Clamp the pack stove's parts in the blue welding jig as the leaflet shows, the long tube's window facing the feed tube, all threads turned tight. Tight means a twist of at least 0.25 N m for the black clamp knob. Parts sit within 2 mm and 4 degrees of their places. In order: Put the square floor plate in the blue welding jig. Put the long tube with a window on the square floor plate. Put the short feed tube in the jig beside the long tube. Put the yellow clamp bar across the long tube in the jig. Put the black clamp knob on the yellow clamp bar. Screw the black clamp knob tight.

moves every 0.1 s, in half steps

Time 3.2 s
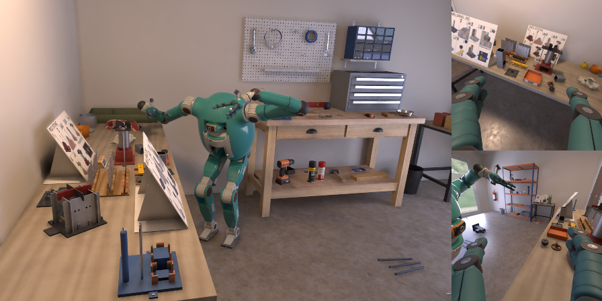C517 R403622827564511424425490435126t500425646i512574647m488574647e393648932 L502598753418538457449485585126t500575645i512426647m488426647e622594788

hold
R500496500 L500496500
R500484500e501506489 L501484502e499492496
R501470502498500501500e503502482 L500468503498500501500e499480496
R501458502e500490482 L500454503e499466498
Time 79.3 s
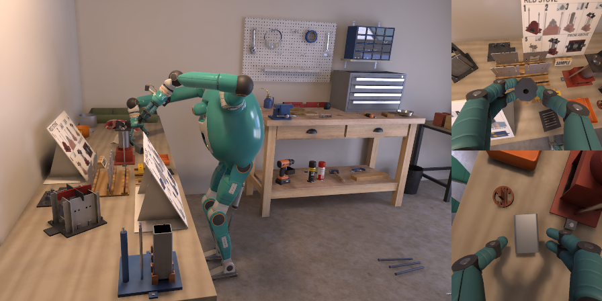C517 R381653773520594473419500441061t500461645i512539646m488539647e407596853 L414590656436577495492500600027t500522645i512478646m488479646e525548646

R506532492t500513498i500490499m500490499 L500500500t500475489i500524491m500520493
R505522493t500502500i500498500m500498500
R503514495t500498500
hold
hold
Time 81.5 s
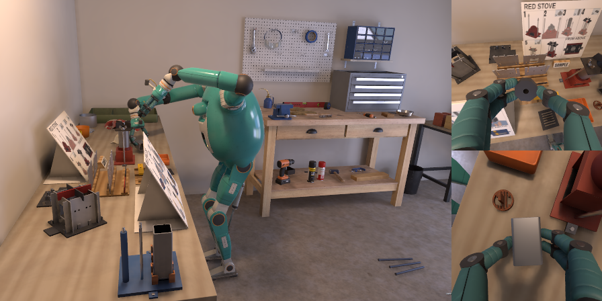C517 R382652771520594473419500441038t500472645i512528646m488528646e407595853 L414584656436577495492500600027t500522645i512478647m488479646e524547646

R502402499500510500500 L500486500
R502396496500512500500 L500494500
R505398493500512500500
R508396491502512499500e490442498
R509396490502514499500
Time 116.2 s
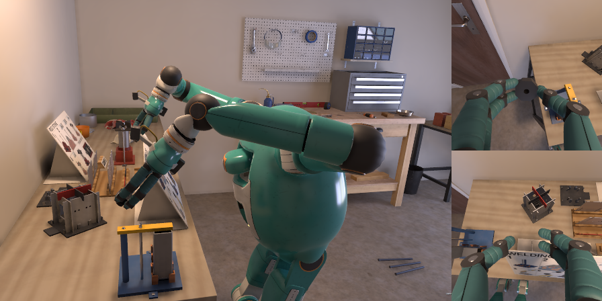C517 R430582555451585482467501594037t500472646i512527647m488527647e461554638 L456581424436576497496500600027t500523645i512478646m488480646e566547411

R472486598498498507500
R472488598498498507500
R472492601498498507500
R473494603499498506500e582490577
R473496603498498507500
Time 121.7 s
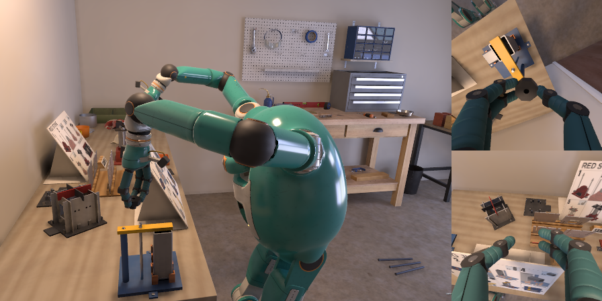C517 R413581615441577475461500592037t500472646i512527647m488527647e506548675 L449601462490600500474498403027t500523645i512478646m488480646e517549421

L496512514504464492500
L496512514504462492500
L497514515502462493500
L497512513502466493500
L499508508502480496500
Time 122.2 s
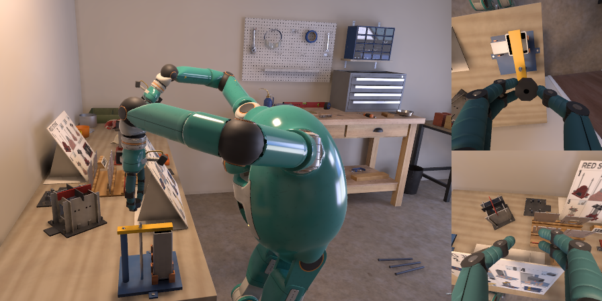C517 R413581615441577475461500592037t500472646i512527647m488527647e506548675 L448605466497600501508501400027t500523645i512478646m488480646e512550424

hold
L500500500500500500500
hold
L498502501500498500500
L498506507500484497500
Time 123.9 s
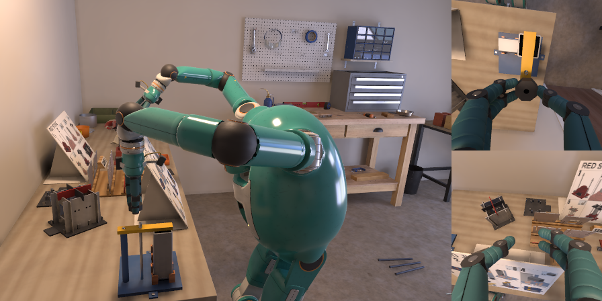C517 R413581615441577475461500592037t500472646i512527647m488527647e506548675 L449609469501600501528500404027t500523645i512478646m488480646e509551426

L519536507498502501500
L511528504500502503500
L504522502
L500516500
L500512500
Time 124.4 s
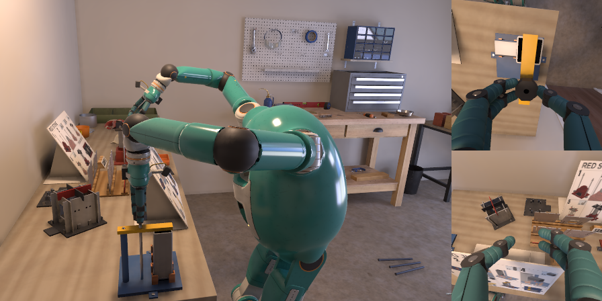C517 R413581615441577475461500592037t500472646i512527647m488527647e506548675 L451615469500600500527500404027t500523645i512478646m488480646e510554424

L500510500
L500510500
L500510500
hold
hold
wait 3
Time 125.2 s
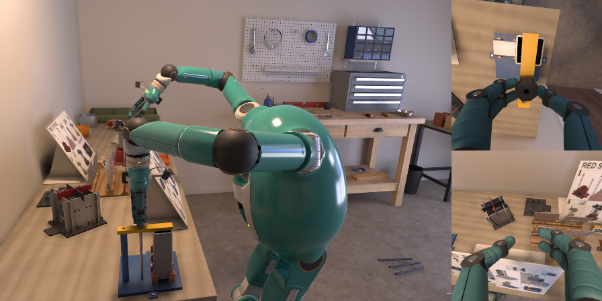C517 R413581615441577475461500592037t500472646i512527647m488527647e506548675 L451618469500600500527500404027t500523645i512478646m488480646e510555424

L500500500499544498500e498496501
L500500500499586498500
L500500500500602500500
L502500499500604500500
L502500499498606501500
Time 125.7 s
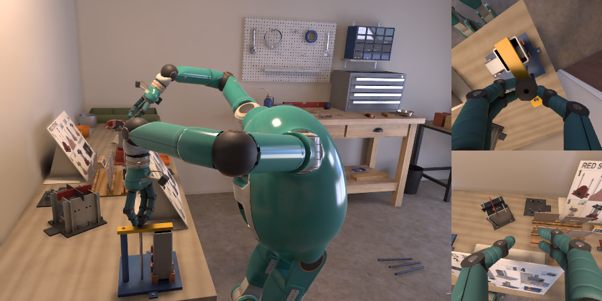C517 R413581615441577475461500592037t500472646i512527647m488527647e506548675 L451618470500600500459501409027t500523645i512478646m488480646e510556424

L502500499498604501500
L502500499500602500500e500502500
L502500499499604498500
L502500499497604500500
L502500499500604500500
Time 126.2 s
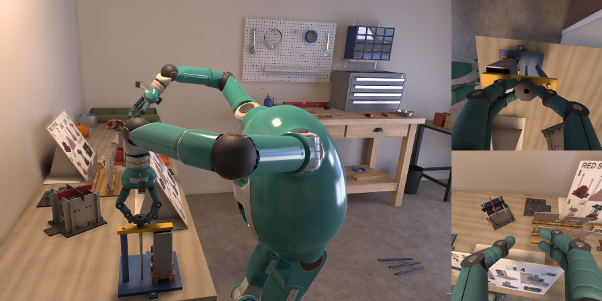C517 R413581615441577475461500592037t500472646i512527647m488527647e506548675 L451618470500600500402500482027t500523645i512478646m488480646e509558423

L500500497500604500500
L500500497500604500500
L500500497498604501500e502500499
L500500497498604501500
L500500497498604501500
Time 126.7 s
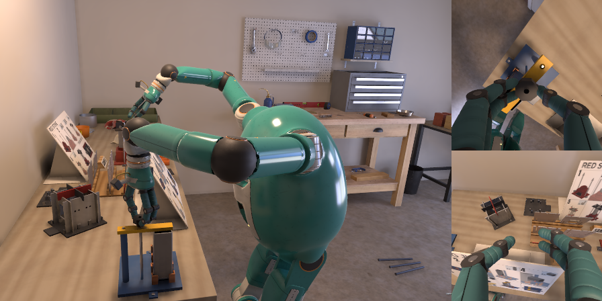C517 R413581615441577475461500592037t500472646i512527647m488527647e506548675 L451618470500600500423500564027t500523645i512478646m488480646e510559423

L500500497500604500500
L500500497500604500500
L499500498500604500500
L499500498498604501500
L499500498498604501500e500500500
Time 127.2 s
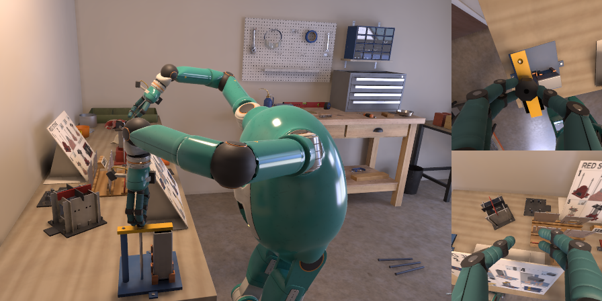C517 R413581615441577475461500592037t500472646i512527647m488527647e506548675 L452618470500600500518500598027t500523645i512478646m488480646e509562423

L499500498500606500500
L499498498499606498500
L499498498500604500500
L499500498500604500500
L499500498498604501500
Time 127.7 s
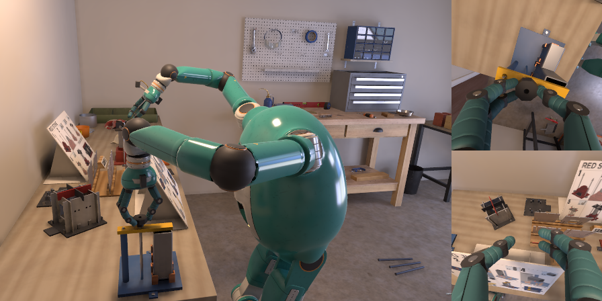C517 R413581615441577475461500592037t500472646i512527647m488527647e506548675 L452618470500600500592499540027t500523645i512478646m488480646e509563423

L499498498498604501500e500500500
L499498498500604500500
L498498501500596500500t500479492i500517495m500515495
L500498500500562500500t500493498i500506499m500505499
L500500500500524500500t500501500i500499500m500499500
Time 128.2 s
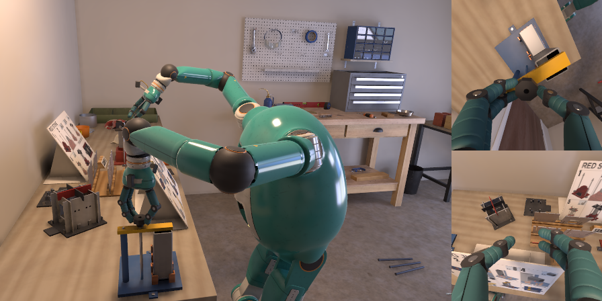C517 R413581615441577475461500592037t500472646i512527647m488527647e506548675 L452618469500600500591500459028t500523645i512478647m488479647e509564422

Lt500502500i500498500m500498500
L500500500t500503500i500497500m500497500
Lt500503500i500496500m500496500
L500500500500492500500t500505500i500495500m500493500
L500500500500456500500
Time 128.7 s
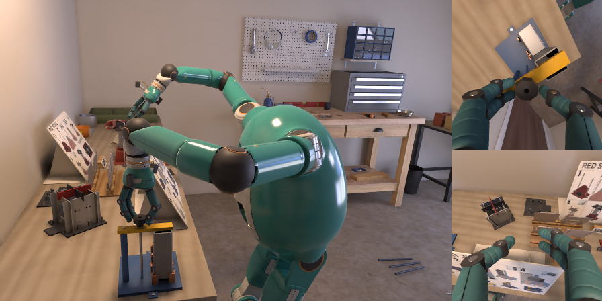C517 R413581615441577475461500592037t500472646i512527647m488527647e506548675 L451618469500600500593500463040t500529645i512472647m488473647e509564422

L500500500500416500500
L500500500500398500500e501490502
L500500500500396500500
L500498500501394502500
L501502502502392499500
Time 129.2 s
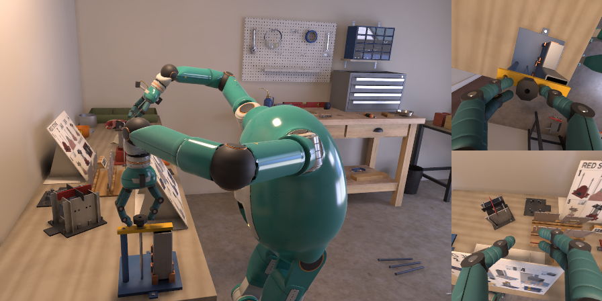C517 R413581615441577475461500592037t500472646i512527647m488527647e506548675 L451618469500600500585500553043t500531645i512470647m488470647e509563423

L500500500502394499500
L500500500500396500500e501488502
L500500500500394500500
L500498500500394500500
L500500500500396500500
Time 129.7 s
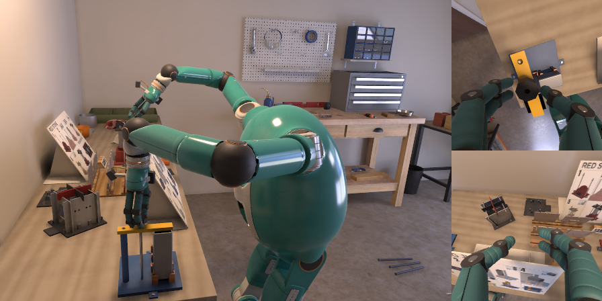C517 R413581615441577475461500592037t500472646i512527647m488527647e506548675 L452618469501600500502500600043t500531645i512470647m488470647e509561423

L500500500501396502500
L500500500501396502500
L500500500500394500500e500488503
L500500500500394500500
L500500500500394500500
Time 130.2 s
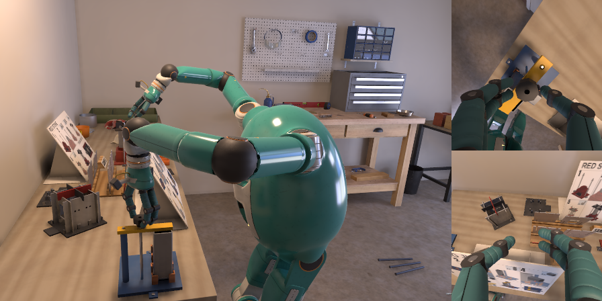C517 R413581615441577475461500592037t500472646i512527647m488527647e506548675 L451618469500600500419500558043t500531645i512470647m488470647e510559423

L500502500500394500500
L500500500500394500500
L500500500500396500500
L500500500500396500500e501488502
L498500501500394500500
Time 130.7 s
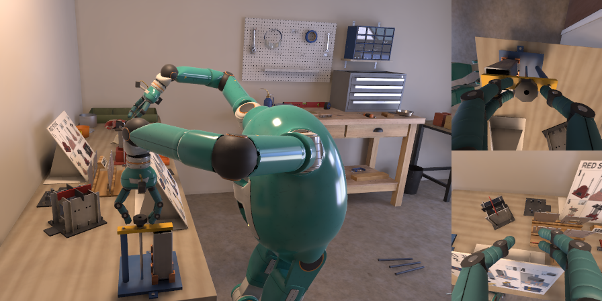C517 R413581615441577475461500592037t500472646i512527647m488527647e506548675 L451618469500600499407500464043t500531645i512470647m488470647e510557423

L500498500501396502500
L500500500503394500500
L500500500502394499500
L500500500500394500500
L500498500500396500500e501486502
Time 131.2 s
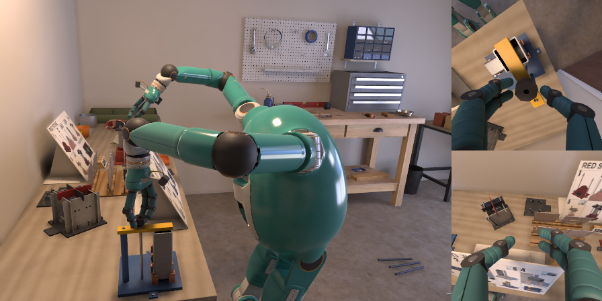C517 R413581615441577475461500592037t500472646i512527647m488527647e506548675 L451618470500600500468500405043t500531645i512470647m488470647e510556424

L500498500500394500500
L500500500500402500500t500496500i500505500m500505500
L500500500500438500500t500490500i500506500
L500502500500476500500t500495500m500505500
L500500500t500495500i500506500m500505500
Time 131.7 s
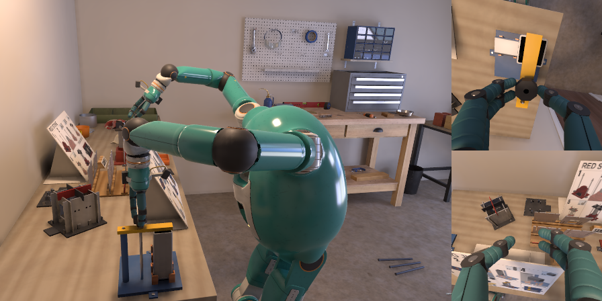C517 R413581615441577475461500592037t500472646i512527647m488527647e506548675 L451618469500600500535500406033t500525646i512475647m488475647e510554424

Lt500501500i500505500m500505500
Lt500495499i500504499m500503499
L500500500500502500500t500484495i500511496m500510497
Lt500475490i500518493m500516494
Lm500516494
Li500518494
Lt500479491i500517494m500515495
Lt500480492
Lt500485495i500512496m500510497
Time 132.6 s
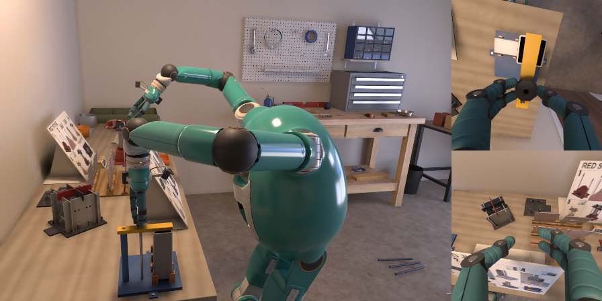C517 R413581615441577475461500592037t500472646i512527647m488527647e506548675 L451618469500600500534500406027t500522645i512478647m488478646e510554424

L500498500500524500500t500486495
L500500500500564500500m500509497
L500500500500594500500
L500500500500606500500
L500500500500606500500e500502500
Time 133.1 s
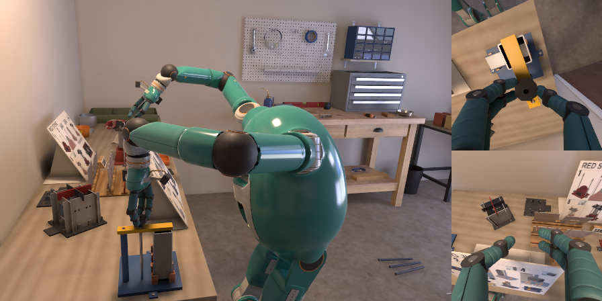C517 R413581615441577475461500592037t500472646i512527647m488527647e506548675 L451618469500600500474500403028t500523645i512477647m488478646e510556423

L501500502500604500500
L501500502499604498500
L502500499499606498500
L502500499500606500500t500483494i500513496m500512497
L502500499500606500500t500481493i500515495m500513496
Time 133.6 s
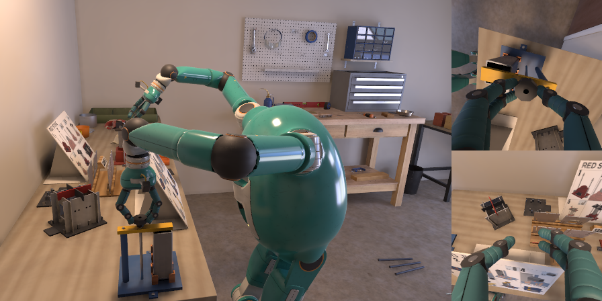C517 R413581615441577475461500592037t500472646i512527647m488527647e506548675 L451618470501600500405501468028t500523645i512478647m488478646e510558423

L502500499498606501500t500479492i500517495m500515496e502502499
L502500499498606501500
L502500499500606500500i500516495m500514496
L500500497499604498500t500480493
L500500497500606500500
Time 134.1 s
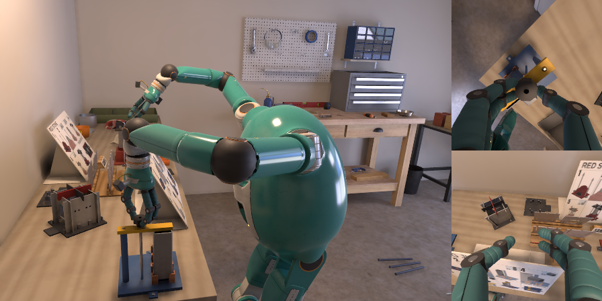C517 R413581615441577475461500592037t500472646i512527647m488527647e506548675 L451618470500600500415500553027t500523645i512478647m488479646e509560423

L500500497498606501500t500481493i500514495m500512496
L500500497498606501500t500482493e502500499
L500500497500606500500
L500500497500606500500i500513496m500511497
L500500497498606501500
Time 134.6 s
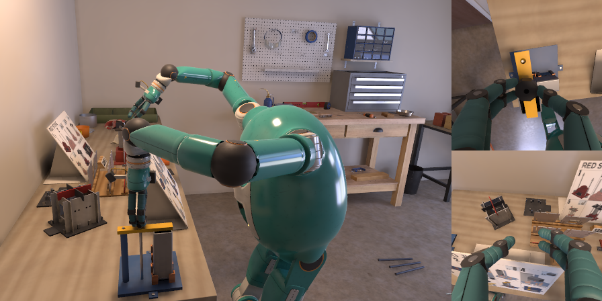C517 R413581615441577475461500592037t500472646i512527647m488527647e506548675 L452618470500600501506499600028t500523645i512478647m488479646e510561423

L499500498498606501500
L499500498499606498500
L499500498499606498500e498500501
L499500498500604500500
L499500498500606500500t500484494i500512496m500510497
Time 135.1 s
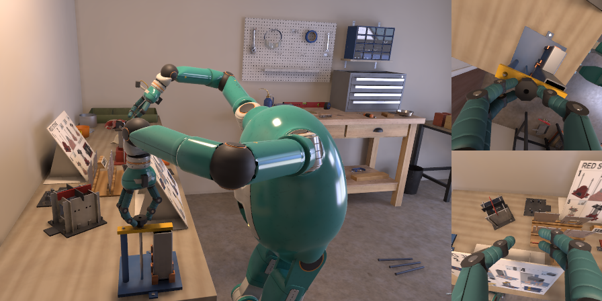C517 R413581615441577475461500592037t500472646i512527647m488527647e506548675 L452618470501600500586499550028t500523645i512478647m488478646e509562423

L499500498500606500500t500483494i500513496m500511497
L499500498500604500500
L499500498500604500500m500511496
L499500498500582500500t500491497i500507498m500506498
L499500498500542500500t500501500i500501500m500501500
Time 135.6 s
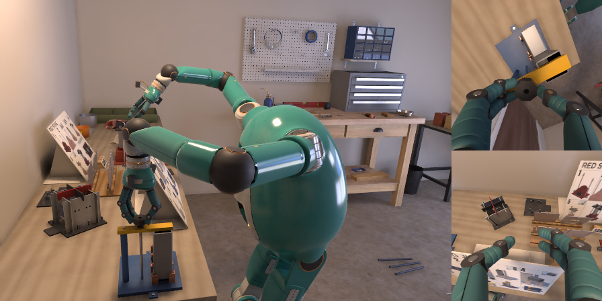C517 R413581615441577475461500592037t500472646i512527647m488527647e506548675 L452618469501600500593499462028t500523645i512477647m488478646e509565423

Lt500502500i500499500m500499500
L500500500t500502500i500497500m500497500
L500500500500500500500t500503500i500496500m500496500
Lt500505500i500494500m500493500
L500500500500476500500e502492499
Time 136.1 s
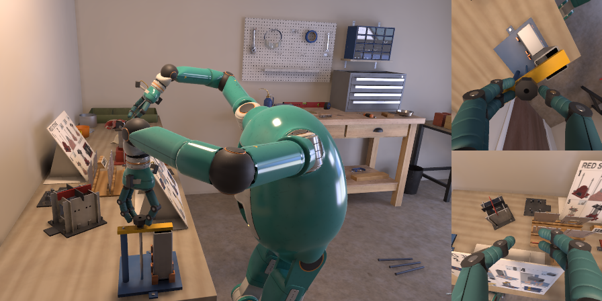C517 R413581615441577475461500592037t500472646i512527647m488527647e506548675 L451618469501600500591500459040t500529646i512472647m488473647e509565423

L500500500500434500500
L500500500500404500500m500499500
L498498501501396502500
L500500500501396502500
L501500502500396500500i500501500e501490502
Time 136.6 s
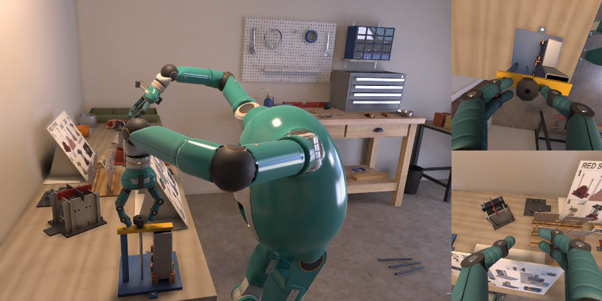C517 R413581615441577475461500592037t500472646i512527647m488527647e506548675 L451618469500600500589500545043t500531646i512470647m488470647e509563423

L501500502500394500500
L500500500500394500500
L500502500500394500500
L500500500500396500500
L500500500500396500500e503490500
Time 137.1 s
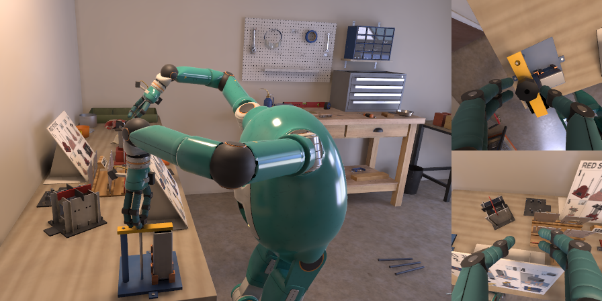C517 R413581615441577475461500592037t500472646i512527647m488527647e506548675 L451618470501600500513500599043t500531646i512471647m488470647e509562423

L500500500501394502500
L500498500501394502500
L502502499502394499500
L500500500500394500500
L500500500500394500500e500488503
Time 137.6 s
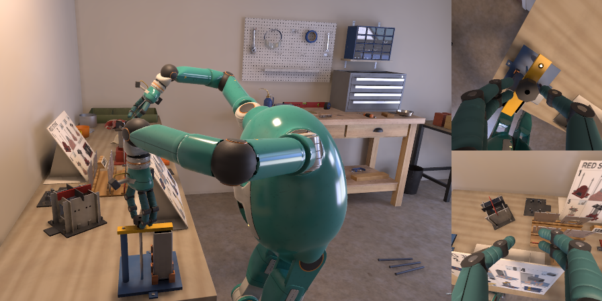C517 R413581615441577475461500592037t500472646i512527647m488527647e506548675 L452618469500600500431500572043t500531646i512471647m488470647e510560423

L500500500500396500500
L500498500500396500500
L500500500500394500500
L498500501501394502500
L498500501501394502500
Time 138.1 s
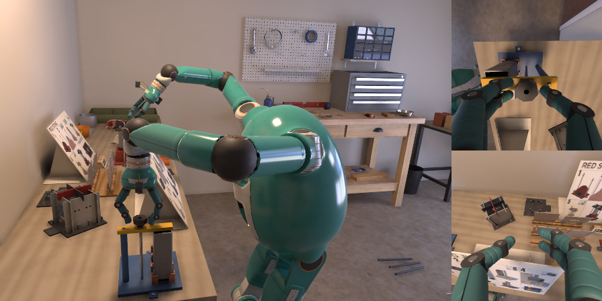C517 R413581615441577475461500592037t500472646i512527647m488527647e506548675 L451618470500600500404500473043t500531646i512471647m488470647e510558423

L500500500500396500500e501488502
L500500500500396500500
L500498500500394500500
L500500500502394499500
L500500500503394500500
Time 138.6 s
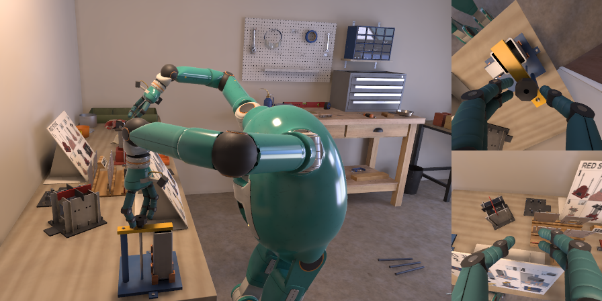C517 R413581615441577475461500592037t500472646i512527647m488527647e506548675 L451618470500600500460500408043t500531646i512471647m488470647e510556424

L500500500501396502500
L502500499500396500500e501488502
L500500500500416500500t500495500i500506500m500509500
L500500500500458500500m500510500
Lt500495500i500506500m500505500
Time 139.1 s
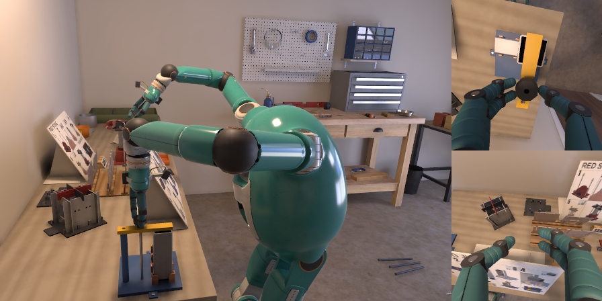C517 R413581615441577475461500592037t500472646i512527647m488527647e506548675 L451618470500600500534500406035t500527646i512474647m488476647e510554424

Lt500495500i500506500m500504500
L500500500t500495500m500500499
Lt500492498i500507498m500508498
Lt500484494i500513495m500514495
Lm500514496
hold
Lt500486495m500512497
hold
L500500500500524500500i500511497
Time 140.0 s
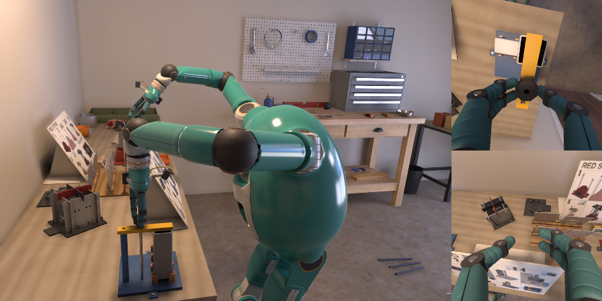C517 R413581615441577475461500592037t500472646i512527647m488527647e506548675 L451618470500600500533500405028t500523645i512478647m488479646e510554424

L500500500500566500500t500487496
L500500500500596500500
L500500500500604500500
L500500500499604498500e500502500
L500500500497606500500
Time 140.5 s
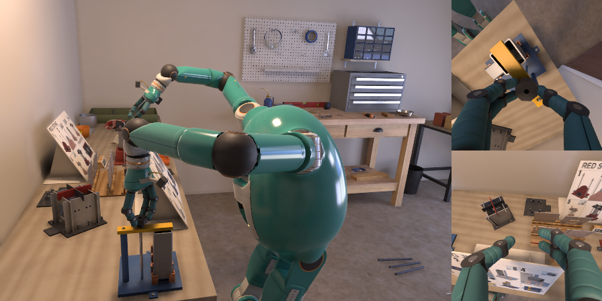C517 R413581615441577475461500592037t500472646i512527647m488527647e506548675 L451618470500600500448500415028t500524646i512478647m488479647e510556424

L500500500498606501500
L502500499500606500500
L500500497500606500500t500485495i500512497
L499500498500606500500t500484494i500512496m500513496
L499500498498606501500t500483494i500513496m500514496
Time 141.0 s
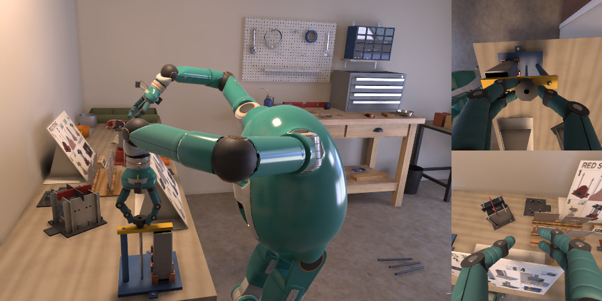C517 R413581615441577475461500592037t500472646i512527647m488527647e506548675 L451618470500600501400500496028t500523645i512478647m488479647e510559423

L500500497498606501500e500500500
L500500497499606498500t500484494
L499500498499606498500
L499500498498604501500
L500500497500606503500
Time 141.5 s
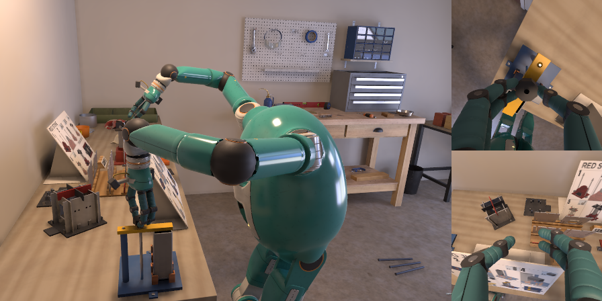C517 R413581615441577475461500592037t500472646i512527647m488527647e506548675 L452618470500600500441500581028t500524645i512479647m488479647e509560423

L500500497500608500500
L499500498500606500500i500512496m500512496e500500500
L499500498500604500500
L499500498500604500500
L499500498500606500500
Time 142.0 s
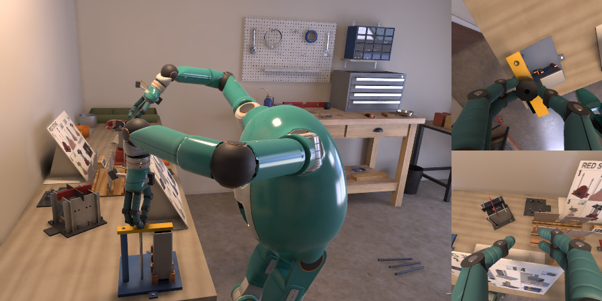C517 R413581615441577475461500592037t500472646i512527647m488527647e506548675 L451619470501600500535500594028t500524645i512479647m488479647e509561423

L500500500500606500500
L500500500498606501500
L500500500500606500500
L500500500500606500500e500500500
L500500500500606500500
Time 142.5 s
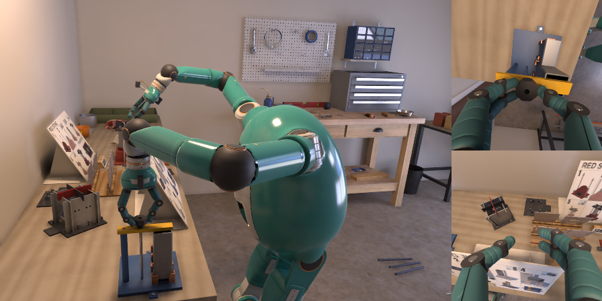C517 R413581615441577475461500592037t500472646i512527647m488527647e506548675 L451619470500600500597500523028t500524645i512479647m488479647e509563423

L500500500500606500500
L500500500500604500500
L500500500500582500500t500491497i500506498m500506498
L500500500500542500500t500501500i500501500m500501500
L500500500500512500500t500502500i500499500m500499500
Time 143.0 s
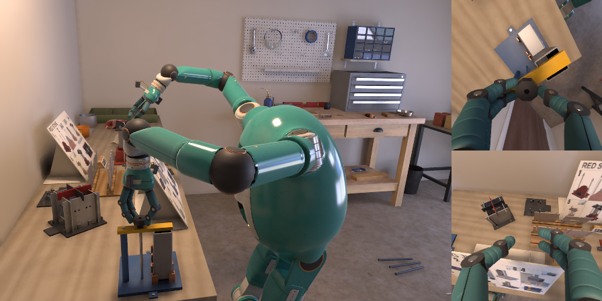C517 R413581615441577475461500592037t500472646i512527647m488527647e506548675 L451619470500600500590500457030t500525646i512478647m488478647e509564423

Lt500503500i500498500m500498500
Lt500503500i500496500m500496500
Lt500506500i500492500m500492500
L502500499500476500500t500503500
L500500500500434500500i500496500m500496500
L500500500500404500500i500499499e501490502
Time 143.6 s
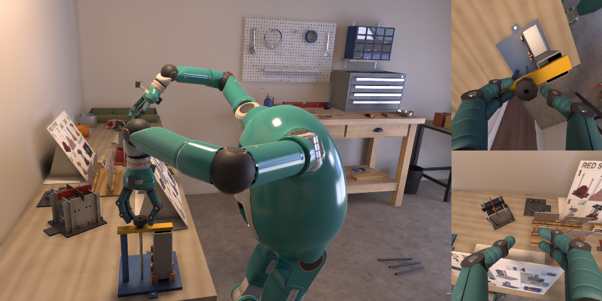C517 R413581615441577475461500592037t500472646i512527647m488527647e506548675 L452619469500600500595500470043t500531646i512470647m488471647e509564423

L500500500500396500500
L500498500500394500500
L500500500500396500500
L500500500500394500500
L500500500500394500500e502490499
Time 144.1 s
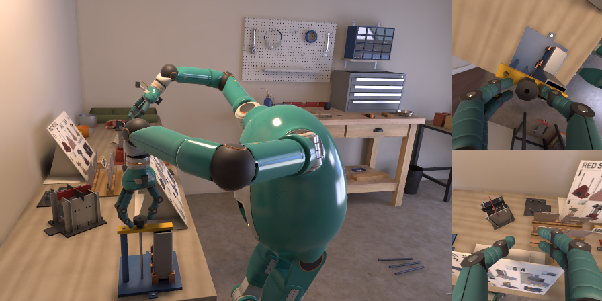C517 R413581615441577475461500592037t500472646i512527647m488527647e506548675 L452619470500600500573500568043t500531646i512470646m488470647e509563423

L500500500501394502500
L500498500501394502500
L500498500500394500500
L500500500500394500500
L498500501500396500500e501490502
